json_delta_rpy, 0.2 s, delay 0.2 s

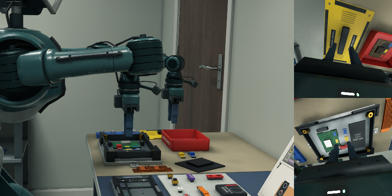R 359 -3 73, 0 0 -100, 1 -100 0, 27. L 566 260 62, -1 0 -100, 1 -100 0, 41. Base. Camera 160 -1318 371, 19 97 -14, 98 -19 3

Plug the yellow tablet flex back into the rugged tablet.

{"right": {"position": {"x": 45.0, "y": -8.1, "z": -0.6}}}
